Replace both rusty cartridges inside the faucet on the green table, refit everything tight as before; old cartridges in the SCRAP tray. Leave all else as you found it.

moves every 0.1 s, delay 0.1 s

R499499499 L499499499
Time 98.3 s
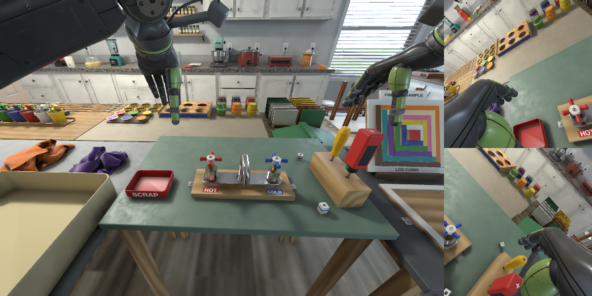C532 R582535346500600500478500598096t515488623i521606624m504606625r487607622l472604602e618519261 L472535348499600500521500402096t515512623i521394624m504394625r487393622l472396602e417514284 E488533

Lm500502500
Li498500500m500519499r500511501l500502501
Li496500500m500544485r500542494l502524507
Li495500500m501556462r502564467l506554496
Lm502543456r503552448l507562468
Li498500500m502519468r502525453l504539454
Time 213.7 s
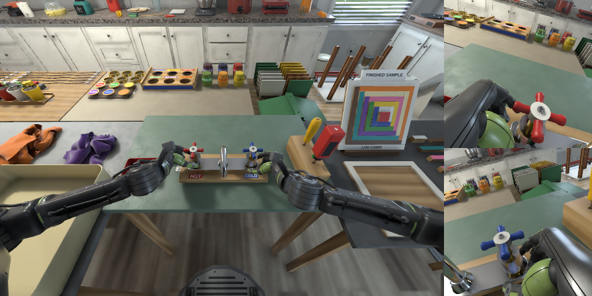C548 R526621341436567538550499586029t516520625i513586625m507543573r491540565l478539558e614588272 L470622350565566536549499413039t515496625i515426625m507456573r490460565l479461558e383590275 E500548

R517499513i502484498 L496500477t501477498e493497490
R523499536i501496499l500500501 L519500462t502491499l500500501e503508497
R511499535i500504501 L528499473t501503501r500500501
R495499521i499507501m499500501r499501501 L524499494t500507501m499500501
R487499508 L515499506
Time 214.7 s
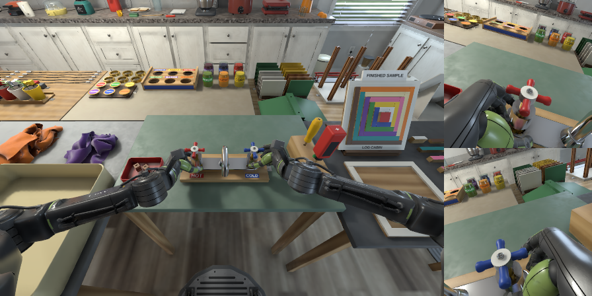C548 R527622351435567536549500587034t513510625i515575625m506543574r490540566l478539559e614586276 L477622344564567538551500414030t515481624i514416625m506456574r490460566l478461559e388594277 E500548

R495499477t504511499 L486498513i501512499
R502499481t499502500 L483498503i499499500
R502499482t496496501i500493500 L482499504t500493500i498494501
R497499481t495495501i500489500 L482498509t499490500
R494500486t497496500i501486499 L486498509t499485499i499496500
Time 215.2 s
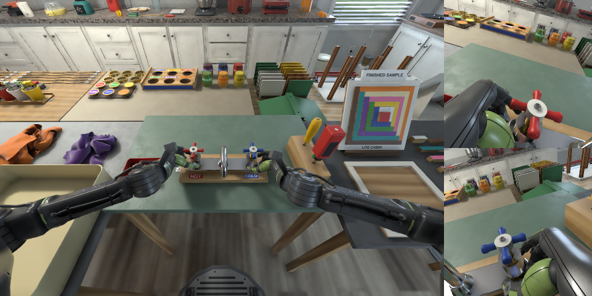C548 R526622343436567538550499587026t518523624i514585626m506544574r490540566l478539559e614588273 L472622349565566536549499413035t516492625i516429625m506456574r490460566l478461559e384591275 E500548

Ri502482499 Lt500479499i500498500
Ri503480499 Lt501475498
Ri504480499 Lt503473498
Ri504479498 L494500506t504471497
R495500494i504478497 L489500504t505470497
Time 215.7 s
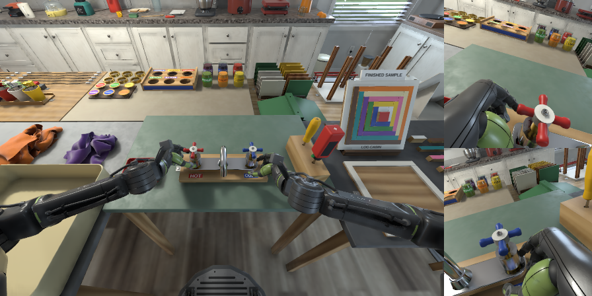C548 R526622341437567539551499586029t515519624i513583625m506543574r490540566l478539559e614589272 L469622351566566536548499412039t512494624i515425625m506456574r490460566l478461559e382589275 E500548

R502500489i505477497 L481500501t506468496e490491493
R511500501i505478497 L488500488t507469495e491494491
R521499528i502491499e510482498 L510500468t508479495e500507493
R518498538i498510502e503486507 L525500465t500509502
R502498527i498515503e493499514 L527499484t498518504
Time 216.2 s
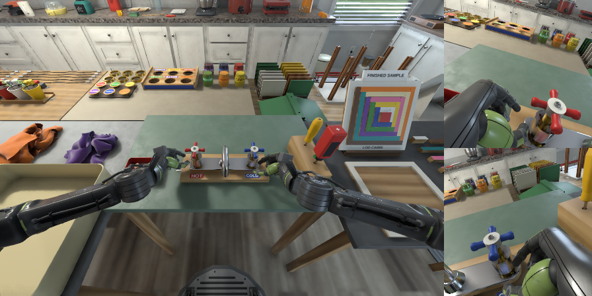C548 R533622344436567537550499587018t515519624i518560623m507543574r490540566l478539559e619584269 L469622343565566537549500413007t518462620i515425625m506456574r490460566l478461559e381588271 E500548

R489499513i498512502 L520499501t497518504
R486500503 L512500509t498510502
R484501502t507506501 L511500512i503509500
R485502505t509508501i500501500 L514500511i503512500
R487501500t509512500 L509500513i504515500
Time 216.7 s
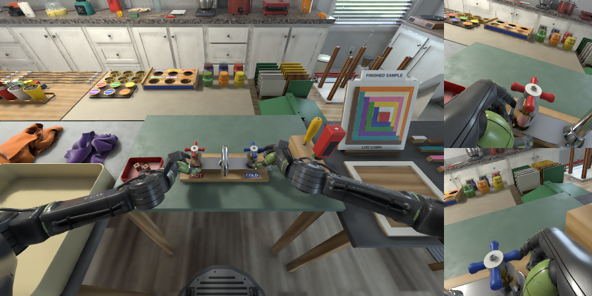C548 R530621351435567536549500587033t510510624i515575626m507543574r490540566l478539559e616585275 L476621343564567539551501414030t515481625i513415625m506456574r490460566l478461559e387593276 E500548

R487500485t507515500 L498500520i503517500
R492499477t505514499 L489498517i502515499
R499498479t502508499 L485497506i500505499
R503499483t498498500 L482498503i499496500
R499500481t496495500i500491499e505498494 L481498508t500492499i499493501
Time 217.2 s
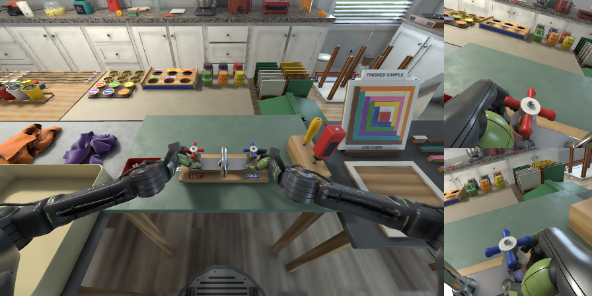C548 R525621345436567537550499587024t519524624i515583626m507544574r490540566l478539559e613589274 L474622349565566537549499413029t515488625i516432625m506456574r490460566l478461559e386592276 E500548

R500500479t496494500i500488499 L479498508t500489499
R506499480i501484499 L475498502t500483498i499497500e486486490
R514500498i502483499 L485498486t502478499e488491488
R521499527i502489499 L509499466t503481498e498505491
R518499538i500501500 L524500466t501498500e508515499
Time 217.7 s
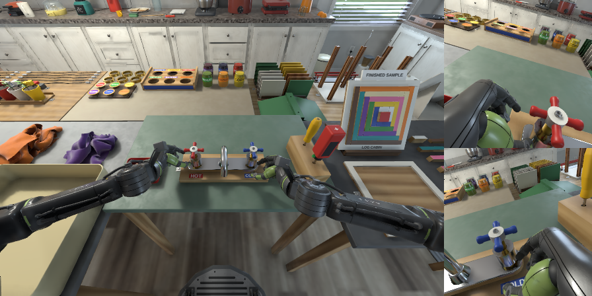C548 R530622339436567537550499587024t515519624i515572625m507543574r490540566l478539559e618586269 L466622348565566537549500413025t514480624i515425625m506456574r490460566l478461559e380587272 E500548

R502499528i500505501 L526499486t500505501e515516509
R489499513 L519500501t500507501e515511513
R486498503i500503501 L512499508t500505501
R484500501t509506501 L511500511i503509500
R485501504t511508501 L513500510i504513500
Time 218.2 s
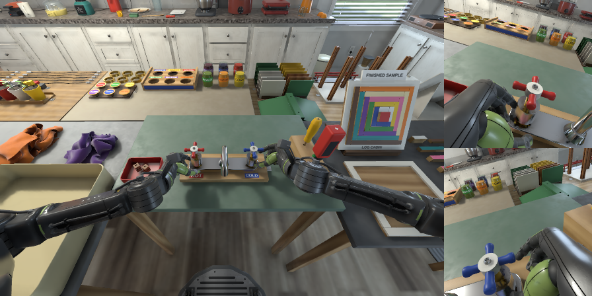C548 R531621351435567536549500587031t507513623i515574625m507543574r490540566l478539559e616584274 L475621342564567538551500414030t515481624i513415625m506456574r490460566l478461559e386593275 E500548

R486501499t512512501 L509500513i504515500
R486500485t510515500 L498499520i503517500
R492499478t506514500 L489498517i502515499
R499498479t502508499 L485497506i500504500
R503499482t496498500 L482498503i499496500
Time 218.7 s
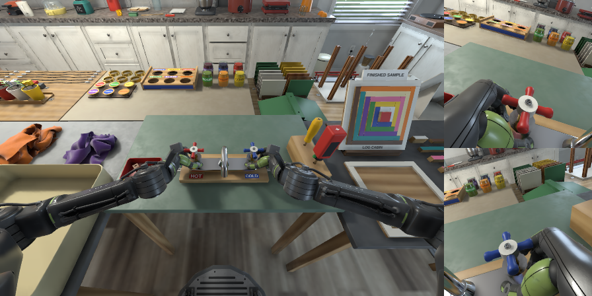C548 R525621346436567537550500587024t520522625i515579626m507544574r490540566l478539559e612589275 L475622349565566537549499413027t515485625i516430625m506456574r490460566l478461559e387593277 E500548

R499499480t495494500i500492499e505497494 L481498507t499492499i498493500
R495499483t495494500i500489499e502499497 L484498510t500488499
R494500489i501484499 Lt500483499
Ri503481499 Lt502478499
Ri504480498 Lt503475498
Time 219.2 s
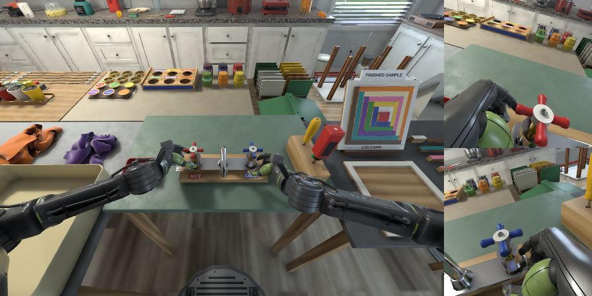C548 R526622341436567538551499586031t515519624i513586625m507543574r490540566l478539559e614588273 L470622351565567536549499413041t513496624i515425625m506456574r490460566l478461559e383590275 E500548

R492500497i504479498 Lt503473498
R492500496i504478498 L493499505t504471497
R498499492i504478498 L486500502t506469497
R506499490i505477497 L480500497t507469496
R514499510i504480497 L496500481t508472496e494498491
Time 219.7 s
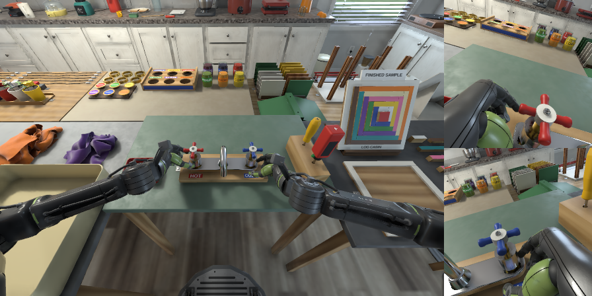C548 R527622340437567539551499586027t515519624i513578625m507543574r490540566l478539559e615588272 L468622350565567536549499413032t511487624i515425625m506456574r490460566l478461559e381589274 E500548

R522500535i501498500 L518500463t503495499e504510496
R513499535i498512503 L527499471t499513503e512517504
R497498522i498515503 L525499492t497518503e516515512
R487498508 L516499506t498514502
R484500501t506505500 L511499510
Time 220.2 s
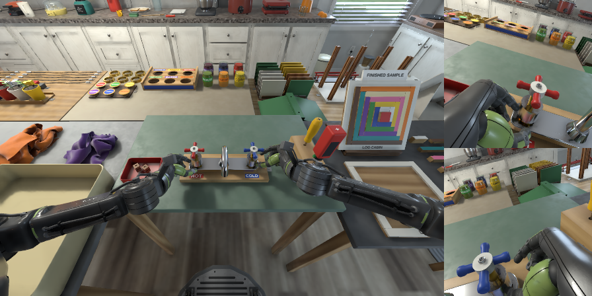C548 R533621351435567537549500587028t510514624i516571625m507543574r490540566l478539559e617583273 L474622340564567538551500414021t516474623i513419625m506456574r490460566l478461559e384593273 E500548

R484502502t510507501 L512500511i503511501
R486502504t511510501 L513500511i504514501
R487500494t510513500 L505500516i504517500
R487499481t507515500 L493499521i503518499
R495499477t504512499e501503496 L486498513i501513498
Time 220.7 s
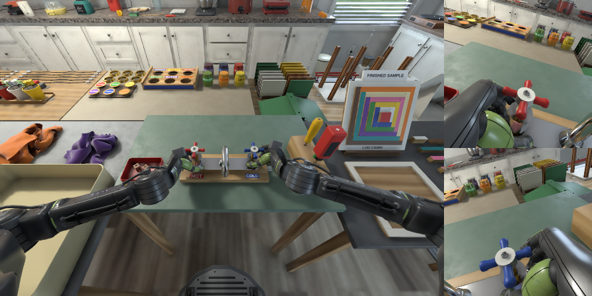C548 R526622350435567536549500587030t516514625i515575626m507543574r490540566l478539559e613587276 L477622346565567537550500414027t515481624i515421626m506456574r490460566l478461559e389594277 E500548

R502498481t499503500 L484498503t500499500i499500500
R502499482t496497500 L482498504t500494500i499494501
R498500479t496494500i500491499 L481498509t499491500i498493501
R501500479t497495500i500488499 L477498506t499487499i499495500e488487493
R508499484i501483499 L476499497t500481499e485486488
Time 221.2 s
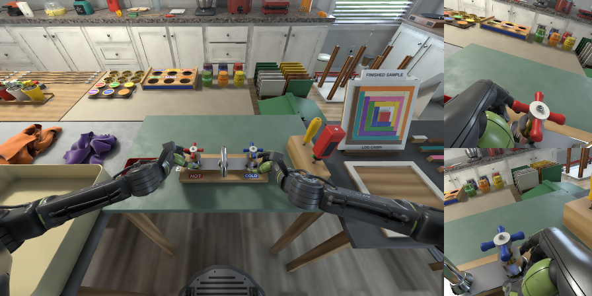C548 R526621341436567538550499586029t517521624i514586626m507543574r490540566l478539559e614588273 L471622350565566536549499413038t515495625i516427626m506456574r490460566l478461559e384591275 E500548

R514499508i502485499 L494499481t501478499
R519499533i501494499 L518500466t502489499
R510499534i500503500 L526500475t501501500
R498499522i500505501 L523500492t500506501
R490499508i500505501e492503512 L514499503
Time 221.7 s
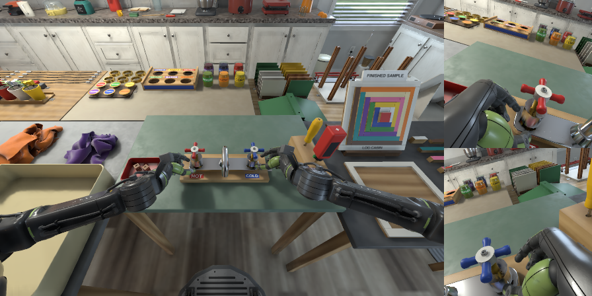C548 R533622349436567537549500587025t514517624i515570624m507543574r490540566l478539559e618584271 L473622340565566537550500413020t515475624i515425625m506456574r490460566l478461559e383592272 E500548

R487500503t505506500 L511499508i502505500
R486501504t508509500 L513500510i503510500
R488501505t509511500 L513500509i503512500
R488500494t508514500 L505499514i503515500e503496509
R488499481t506516500 L494499521i503516500e497490506
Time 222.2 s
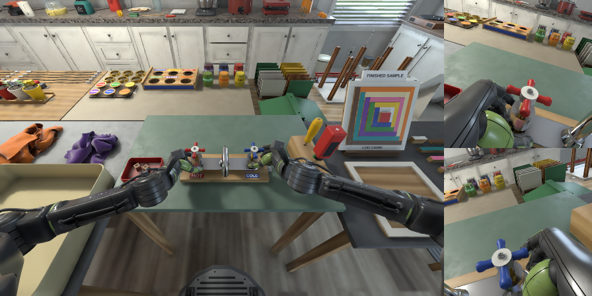C548 R528622351435567536549500587035t513509624i515575625m507543574r490540566l478539559e614586276 L477622344564567538551500414030t515481625i513416625m506456574r490460566l478461559e389595276 E500548

R495498477t504513499 L487498514i502512499e492489499
R501498480t500504500 L484498503i500501500
R502500482t497496500i500495500 L482499504i499495500
R498500480t496493500i500491499 L480498508t499491499
R502499479t497494500i500487499 L477498505t499486498i499496500
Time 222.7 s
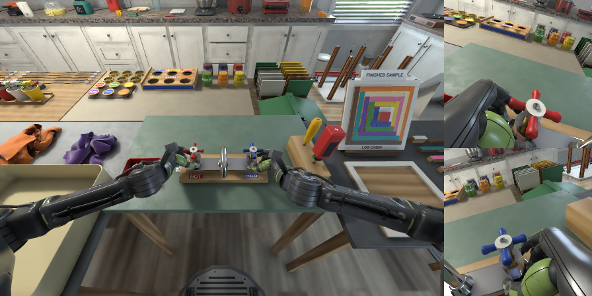C548 R526622343436567538550499587025t518524624i515585626m507544574r490540566l478539559e614588273 L472622349565566536549499413034t516492625i516429625m506456574r490460566l478461559e384591275 E500548

R509500483i501482499 L476498497t499480498i499498500
R515499507i502483499 L493499481t501477498
R518499534i501495500e505487504 L517500467
R510499535i500503500e498492512 L526500474t500501501
R498499521i500506501e493500513 L523499492t500506501
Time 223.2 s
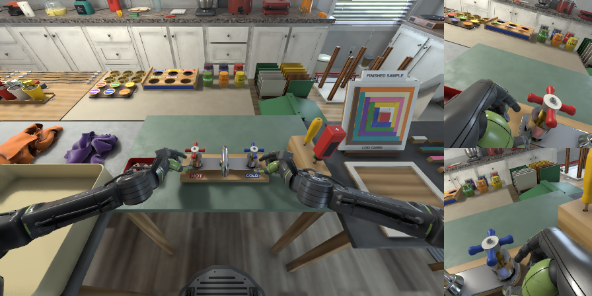C548 R533622346436567537550499587023t515518624i516569625m507543574r490540566l478539559e619584270 L470622343565566537550500413019t515475623i515425625m506456574r490460566l478461559e382591271 E500548

R490499508 L515499503t500507501
R486500503t504506500 L512500508
R486501504t508508501 L512500509i503510500
R486501505t511509501 L513500508i503513500e508501511
R485500495t513513501 L505500514i504515500
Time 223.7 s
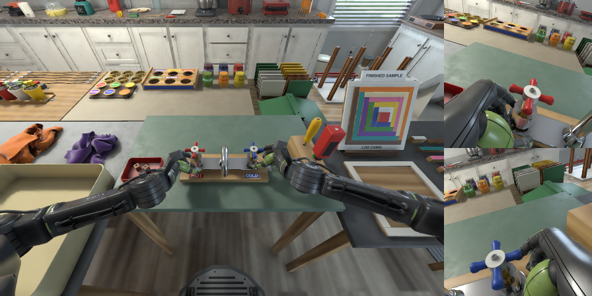C548 R529621351435567536549500587033t506510623i516575626m507543574r490540566l478539559e615585276 L476622344564567539551501414030t515481624i513415625m506456574r490460566l478461559e388595276 E500548

R486499481t511516500 L494500521i504517500
R495499477t506513499 L486498514i502513499
R501498481t501504500 L484497503i500501500
R502499482t496496500i499494499 L482498504t500494500i498495500
R497500480t495494500i499491499e504499495 L482499509t499490500
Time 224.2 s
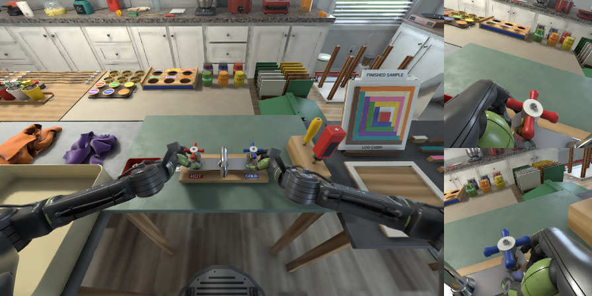C548 R525621345436567537550499587023t520525624i515582626m507544574r490540566l478539559e613588274 L473622349565566537549499413030t516489624i517431625m506456574r490460566l478461559e385592275 E500548

R494500484t496495500i500488499 L485499509t498486499i499496500
Rt498497500i501483499 Lt498480499
Ri503481499 Lt498476498i500499500
Ri503478499 Lt499473498
Ri504477498 Lt499470497
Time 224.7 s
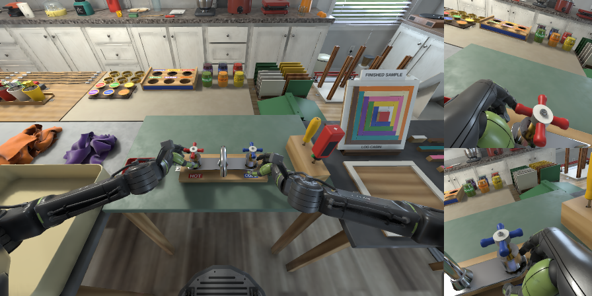C548 R526622341436567538551499586031t515519624i512586625m507543574r490540566l478539559e614588273 L470622351566566536549499413041t515497624i515425625m506456574r490460566l478461559e383590275 E500548

Ri505475498 L488499504t500468497
Ri505474497 L480499500t500466496
Ri505473497 L482500492t501464495
Ri504472496 L503500476t504470494e498503494
Ri505472495 L522500467t502502500e508512502
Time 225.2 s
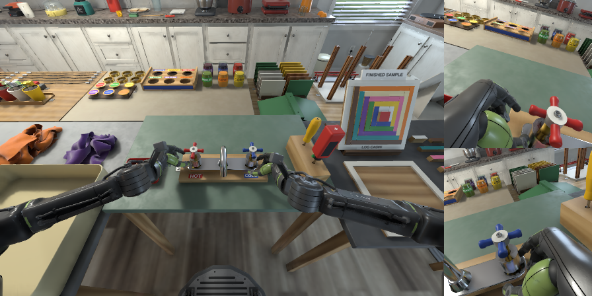C548 R526622341437567539552499586030t515518624i514583625m507543574r490540566l478539559e614588273 L466622349565567537549500413014t513469622i515425625m506456574r490460566l478461559e380588271 E500548

Ri505472495 L524498479t501517504
Ri505471495 L518499495t500520504
Ri504471494 L512499504t500514502
Ri504470494 L512499508i502507501
Ri504469493 L514498507i503510501
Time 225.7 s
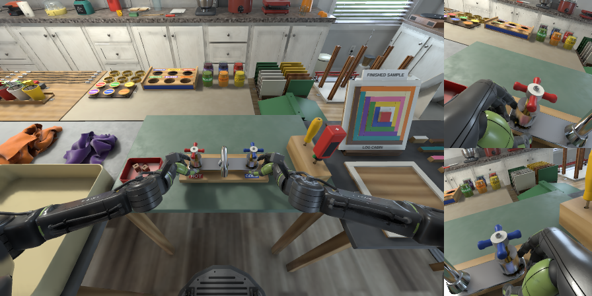C548 R528622341438568539552499585029t515518624i514581626m507543574r490540566l478539559e615587272 L474622341564567538551500414027t515479624i513418625m506456574r490460566l478461559e385594273 E500548

Ri505468493 L510499509i503513500
Ri505468492 L498499516i504517500
R488498491 L487498518i503516499
Ri504468492 L484498510i501510499
L482499503i499498500m501500502e490489495
